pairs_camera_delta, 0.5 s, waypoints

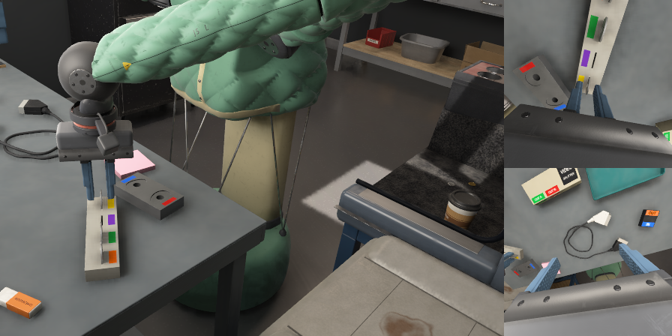R -496 -264 881, -9 86 51, -68 -43 60, 110. L -256 39 786, -9 86 51, -96 6 -28, 21. Camera 503, 9 -86 -50

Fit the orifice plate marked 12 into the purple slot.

R: position x=+1 y=+0 z=+0 rotation rx=-0.1 ry=+0.0 rz=+0.0 | L: position x=+0 y=-1 z=+0 rotation rx=+0.0 ry=-0.1 rz=+0.1 grip=-21
